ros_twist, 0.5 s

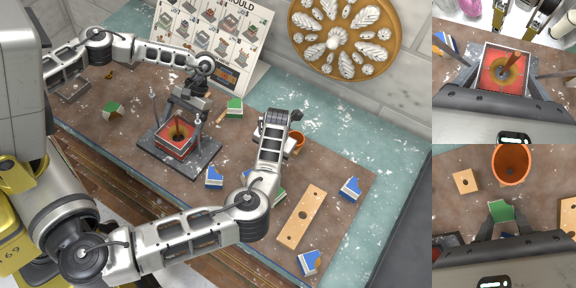R 598 -158 914, 15 5 -99, 29 -96 -1, 44. L 427 64 944, -62 -18 -77, -28 96 0, 97. Base. Camera 96 -516 1893, 34 42 -84, 78 -62 0

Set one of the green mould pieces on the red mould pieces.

right_twist: {linear: {x: 0.000, y: 0.000, z: 0.000}, angular: {x: 0.00, y: 0.00, z: 0.00}}
right_gripper: {position: 0.033}
left_twist: {linear: {x: 0.000, y: 0.000, z: -0.002}, angular: {x: 0.01, y: 0.01, z: 0.00}}
left_gripper: {position: 0.085}
cmd_vel: {linear: {x: 0.000, y: 0.000}, angular: {z: 0.000}}
